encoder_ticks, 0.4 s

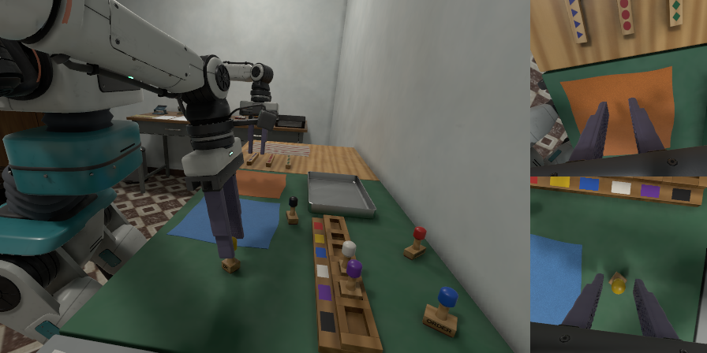R joints 114 59 -120 126 -96 73 80, 404 -258 838, 16 -4 -99, -24 -97 0, 46. L joints 97 57 -96 99 103 -83 -62, 461 257 868, -4 -19 -98, 97 -22 0, 32. Torso joints 282. Base. Camera 425 -647 1094, 7 94 -34, 100 -6 5
3340,2723,683,3483,959,2884,2958,46,3150,2695,951,3174,3222,1099,1345,32,282,0,0,2048

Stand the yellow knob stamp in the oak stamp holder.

3331,2717,680,3485,944,2879,2969,0,3150,2696,951,3174,3223,1099,1344,32,282,0,0,2048
